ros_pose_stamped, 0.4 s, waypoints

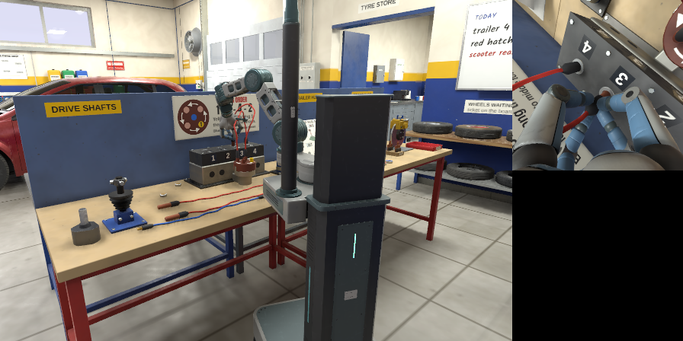R 710 200 221, 48 -24 -84, -13 93 -35, 13, tips 0 -21 154, 12 0 150, 0 11 150, -21 0 155. Base. Camera -1020 535 500, 93 -25 -26, -26 -96 -1
pose: {position: {x: 0.7095, y: 0.2000, z: 0.2205}, orientation: {x: -0.108, y: 0.953, z: -0.155, w: 0.235}}
gripper: {position: 0.0135}
thumb: {thumb_x: 0.0000, thumb_y: -0.0214, thumb_z: 0.1542}
index: {index_x: 0.0116, index_y: 0.0000, index_z: 0.1500}
middle: {middle_x: 0.0000, middle_y: 0.0110, middle_z: 0.1503}
ring: {ring_x: -0.0212, ring_y: 0.0000, ring_z: 0.1550}
base: {forward: 0.0000, left: 0.0000, turn_left: 0.000}

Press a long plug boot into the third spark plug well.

pose: {position: {x: 0.7103, y: 0.2000, z: 0.1989}, orientation: {x: -0.110, y: 0.955, z: -0.154, w: 0.230}}
gripper: {position: 0.0000}
thumb: {thumb_x: 0.0000, thumb_y: 0.0075, thumb_z: 0.1352}
index: {index_x: -0.0203, index_y: 0.0000, index_z: 0.1230}
middle: {middle_x: 0.0000, middle_y: -0.0219, middle_z: 0.1223}
ring: {ring_x: 0.0238, ring_y: 0.0000, ring_z: 0.1180}
base: {forward: 0.0004, left: 0.0000, turn_left: 0.000}
